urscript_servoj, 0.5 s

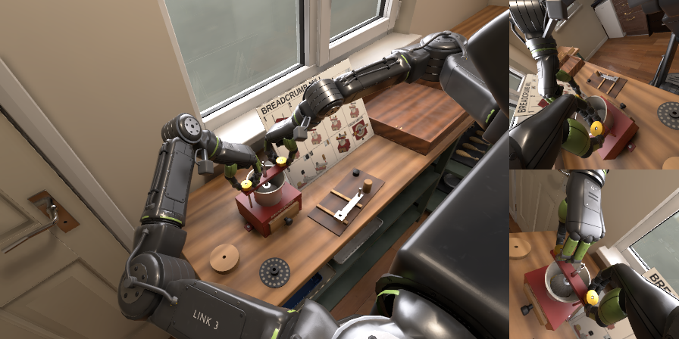R joints 95 37 -94 112 62 -65 58, 493 -60 177, 0 0 -100, 91 42 0, 21, tips 15 29 124, 23 65 125, 7 65 124, -11 43 56, -22 42 51. L joints 73 26 -60 78 102 -89 -58, 494 64 178, 0 0 -100, 30 95 0, 21, tips 15 -28 124, 24 -64 125, 6 -63 124, -10 -41 57, -22 -41 52. Torso joints 428. Base. Camera 63 296 682, 62 -38 -69, -62 -77 -13
servoj([1.6511, 0.6477, -1.6443, 1.9561, 1.0831, -1.1263, 1.0040]) # right
rq_move(198) # right
set_thumb([0.015, 0.029, 0.124]) # right
set_index([0.023, 0.065, 0.125]) # right
set_middle([0.007, 0.065, 0.124]) # right
set_ring([-0.011, 0.043, 0.056]) # right
set_little([-0.022, 0.042, 0.051]) # right
servoj([1.2799, 0.4593, -1.0505, 1.3617, 1.7833, -1.5502, -1.0136]) # left
rq_move(200) # left
set_thumb([0.015, -0.028, 0.124]) # left
set_index([0.024, -0.064, 0.125]) # left
set_middle([0.006, -0.063, 0.124]) # left
set_ring([-0.010, -0.041, 0.057]) # left
set_little([-0.022, -0.041, 0.052]) # left
set_torso([0.428])
set_base([0.000, 0.000, 0.0000])

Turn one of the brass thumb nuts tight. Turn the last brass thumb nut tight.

servoj([1.6753, 0.5217, -1.6621, 1.9567, 0.9868, -1.4339, 1.5031]) # right
rq_move(238) # right
set_thumb([0.018, 0.042, 0.120]) # right
set_index([0.023, 0.060, 0.123]) # right
set_middle([0.006, 0.061, 0.123]) # right
set_little([-0.022, 0.041, 0.051]) # right
servoj([1.3497, 0.2996, -1.0801, 1.0947, 1.8426, -1.8362, -1.4880]) # left
rq_move(238) # left
set_thumb([0.017, -0.035, 0.122]) # left
set_index([0.023, -0.058, 0.123]) # left
set_middle([0.006, -0.059, 0.123]) # left
set_ring([-0.010, -0.043, 0.056]) # left
set_little([-0.021, -0.042, 0.051]) # left
set_base([0.000, 0.000, 0.0001])
